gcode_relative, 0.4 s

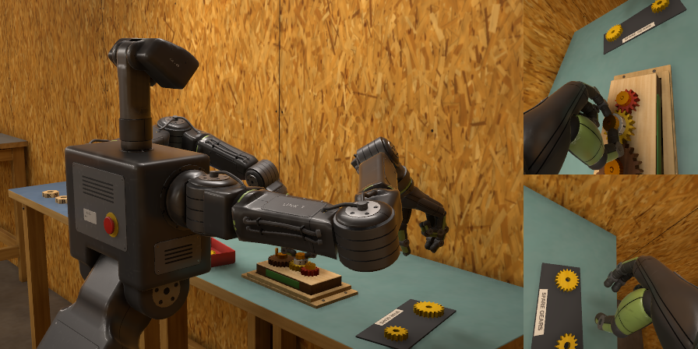R 426 -396 1039, 4 -2 -100, 94 -35 4, 42, tips 16 19 124, 24 75 125, 7 75 125, -10 40 66, -21 39 60. L 442 -49 926, 0 0 -100, -49 87 0, 10, tips 18 -30 106, 18 -65 108, 6 -45 63, -10 -42 56, -22 -42 51. Base. Camera -696 -1158 1453, 66 72 -20, 74 -67 0

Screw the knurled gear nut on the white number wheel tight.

T1 G91 G1 X0.0 Y0.0 Z0.0 A0.0 B0.0 C0.0 S41.9
T2 G91 G1 X1.5 Y-1.0 Z0.0 A-0.2 B-0.2 C-28.4 S0.0
